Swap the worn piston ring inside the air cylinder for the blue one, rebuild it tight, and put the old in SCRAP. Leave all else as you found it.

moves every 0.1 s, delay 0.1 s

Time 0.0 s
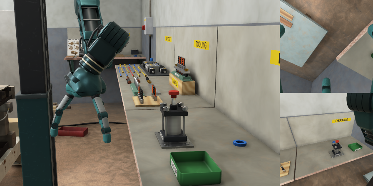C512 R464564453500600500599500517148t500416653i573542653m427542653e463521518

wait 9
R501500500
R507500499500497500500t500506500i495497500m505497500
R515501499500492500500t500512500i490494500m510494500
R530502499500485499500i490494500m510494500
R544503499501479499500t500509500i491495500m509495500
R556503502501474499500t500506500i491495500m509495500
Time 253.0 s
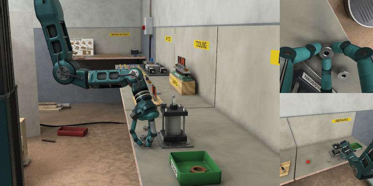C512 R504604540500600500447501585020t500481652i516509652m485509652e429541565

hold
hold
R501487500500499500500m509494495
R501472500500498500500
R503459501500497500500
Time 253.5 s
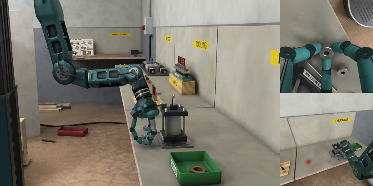C512 R504599540501600499446501584021t500481652i517510652m485509652e428541565

R505452502500495501500
R511449503500494501500t500508497i490494495m511493495
R516450503500494500500t500509496i488493494m512493494
R523453505501494500500t500510495i487492493m514492493
R528457507501494501500
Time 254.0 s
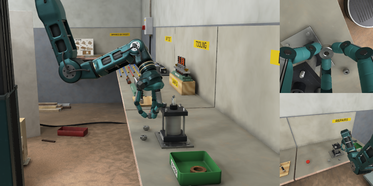C512 R511573542501600500438501578020t500481652i517510652m485509652e438539564

R536462509500494501500
R541469510500494500500
R544479511500494500500t500508497i489493495m511493494
R544489511500493500500t500507497i492495496m509494495
R537504509500493499500i491494495m510494495
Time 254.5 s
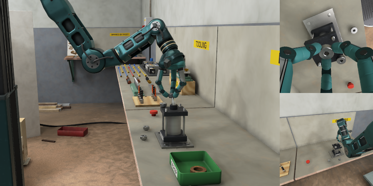C512 R532559547499600500429500570020t500481652i517510652m485509652e460528564

R527518506500494499500t500509496i489493494m511493494
R515524503500495499500t500510496i488492494m513492493
R506522501500497499500i488492493m513492492
R500514500m513492492
R499505500t500509496i490493495m511493494
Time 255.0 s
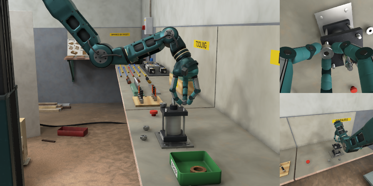C512 R540568549500600500424500565020t500481652i516509652m485509652e463526564

Rt500507497i492495496m509494496
Ri492495496m509494496
Ri492494496
R500504500m509494495
R500508500
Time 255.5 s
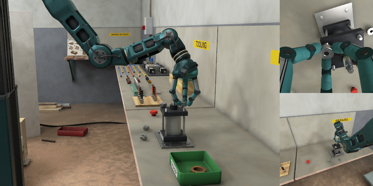C512 R540569549500600500424500565021t500481652i517510652m485509653e462526564

R499510500
R500508500
R500505500
hold
hold
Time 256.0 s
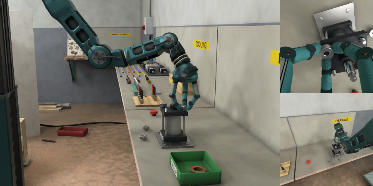C512 R540572549500600500424501565021t500481652i517510652m485509652e462527564

Rt500504498i496497498m505497498
Rt500501500i500500501m501500500
Rt500499500i501500500m499500500
Rt500498500i501501500m499501500
Rt500498500i502501500m498501500
Rt500497500i503501500m498501500
Rm498501500
Rm497502500
hold
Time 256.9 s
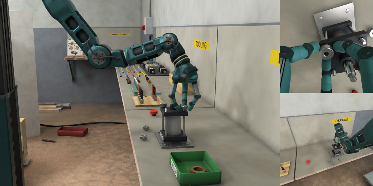C512 R540572549500600500424500565029t500477652i520512652m481511653e462527564

hold
R496500503
R490500508
R487500506
R487501498
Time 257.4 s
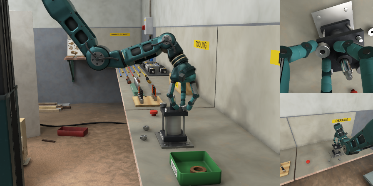C512 R538572550501600499424501565035t500470654i520512653m479512653e459529565

R489502489t500507498
R492502484t500509497
R501500485t500508498
R513499491t500502500
R521500495t500499501
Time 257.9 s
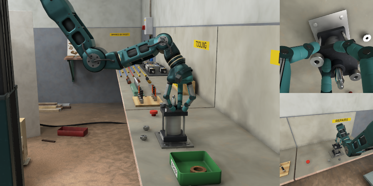C512 R536573545499600500424499564032t500479652i521512653m476514653e459529562

R527499494500500499500m503498499
R525501495t500498500m509495497
R519501503m511494497
R508500513
R497498519m501500500
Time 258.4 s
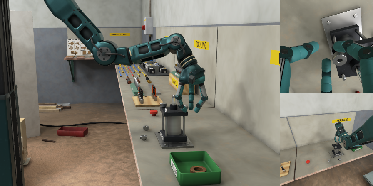C512 R546573546500600500424500565030t500476652i521512653m481511652e467523563

R491498522m498501500
R492500528
R493500524i492495497
R489500510i490494496
R485501497i494496498
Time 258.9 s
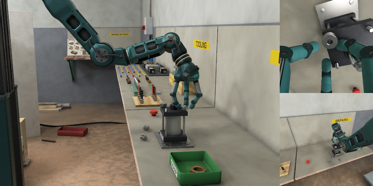C512 R541572555500600499423501564031t500476652i520512652m479512652e463526567

R484501489i499499500
R485501487
R485501484i503502501
R487502483t500508498i502501501
R491501482t500510498i502501501
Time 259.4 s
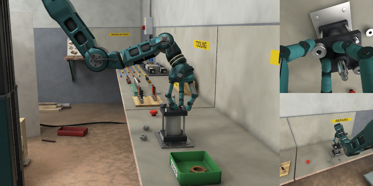C512 R536572548500600500423500564033t500472653i519511652m479512652e457530564

R501500486t500508498
R514499493t500501499
R522500496t500498500
R528499494m502499500
R525501495m508495499
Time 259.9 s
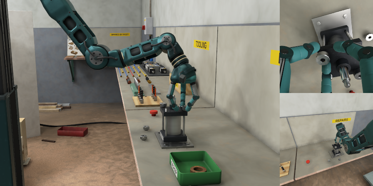C512 R541572545500600500423500564036t500477652i520512652m472516654e463526562

R519501503m510494498
R509500513
R497498518m501499499
R491498522m499501500
R491500528
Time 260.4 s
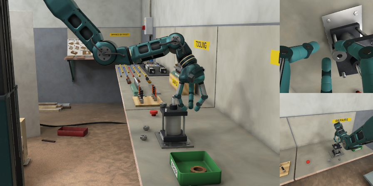C512 R544572548500600499424500564035t500476652i527516655m481511652e466524564

R492500525i493496497
R489500511i490494496
R486501497i494497498
R484501489
R485501487i502501502
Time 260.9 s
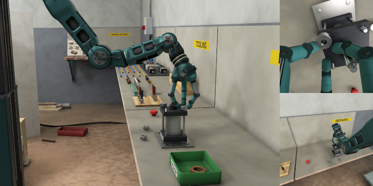C512 R539572553501600500423501564030t500473653i517510651m480512652e460528566

R485501484i503502501
R487502483t500508498i502501501
R491501482t500510498
R501500486t500508498
R514500493t500501500i501500500
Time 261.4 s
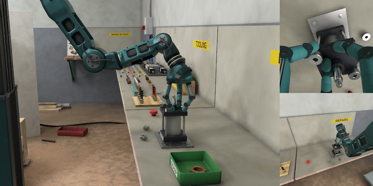C512 R535572545500600500424500564029t500478652i520512652m480512653e457530562

R517500498t500498500
hold
R508500496m506496498
Rm508495497
R502500496m510494496
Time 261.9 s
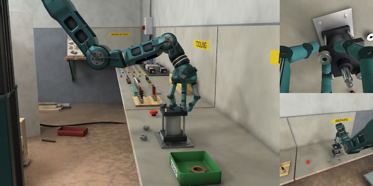C512 R539572545500600500423499564037t500476652i521512652m472516654e461527562

Rm512493496
Rm513492495
R505500495m514492495
R514500492m515491495
R519499494m516491494
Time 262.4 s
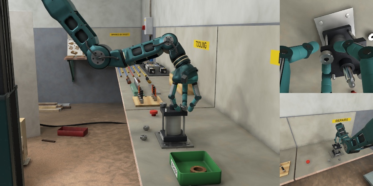C512 R542572545500600500423500564035t500476652i521512652m474515654e463526562

R517500502m516491494
R508500512m511494495
R498499518m497502502
R492499522m492505504
R492500528m491505504
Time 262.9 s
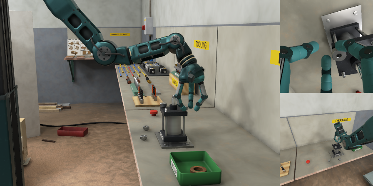C512 R544572548500600499424500565032t500476652i528516654m485509650e466524564

R492500524i492495498
R489500511i489494497m497502501
R485501498
R484501490i499499499
R485501486i503502501
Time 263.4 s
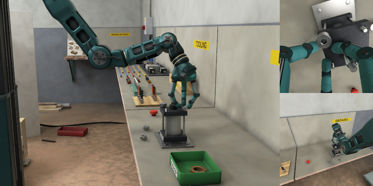C512 R539572554501600500423501564029t500474653i516509651m480512652e460528566

R485502483i504502502
R486502482t500508498
R491501482t500510498
R501500486t500508498
R514500493t500501500
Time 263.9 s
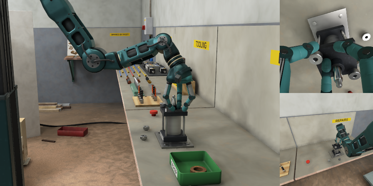C512 R535572545500600500424500564030t500478652i520512653m479512653e458530562

R522500496t500498501
R528499494t500497501
R525501495m508495498
R519501503m510494497
R508500513
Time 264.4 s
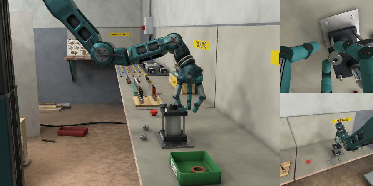C512 R546573544499600500423499564031t500476653i520512653m479512653e467523562

R497498518m501499500
R491499522
R491500528m498501501
R492500525i493496497m499501500
R489500511i490494496
